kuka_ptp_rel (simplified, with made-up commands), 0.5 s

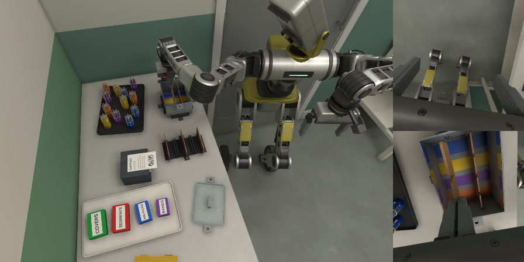R joints 110 30 74 124 73 85 11, 30 -525 148, 1 0 -100, -24 97 0, 2. L joints 127 10 -96 79 -54 97 -111, 403 -7 300, 0 0 -100, 0 -100 0, 110. Torso joints 330. Base. Camera 852 -421 934, -58 1 -81, 0 100 1

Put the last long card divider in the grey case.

R: PTP_REL {A1 0.67, A2 1.91, A3 -0.57, A4 -0.56, A5 -0.01, A6 -0.23, A7 -1.43}
R: GRIP(0.0)
L: PTP_REL {A1 0.03, A2 -0.03, A3 0.01, A4 0.01, A5 0.01, A6 0.00, A7 0.05}
